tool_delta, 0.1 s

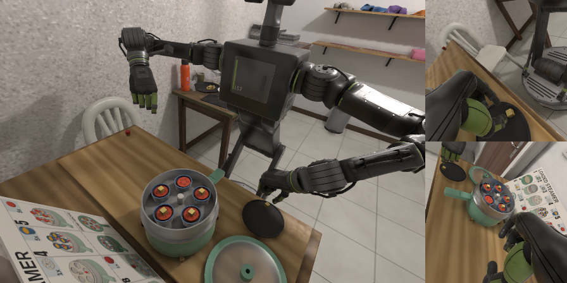R -179 311 582, 0 100 0, 40 0 -92, 27, tips 16 18 107, 16 76 108, 6 43 74, -10 40 66, -21 39 59. L 223 487 394, -1 100 0, 56 1 -83, 9, tips 15 -29 124, 15 -64 126, 6 -43 74, -10 -40 66, -21 -39 59. Base. Camera 1378, 5 59 81, 100 -8 0

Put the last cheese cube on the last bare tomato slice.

R500500500500500500501t501500500i500500499m500500499r500500499l500500500 L501500503500500503499t500499500i500500500m500500500r500500500l500500500 B500500500
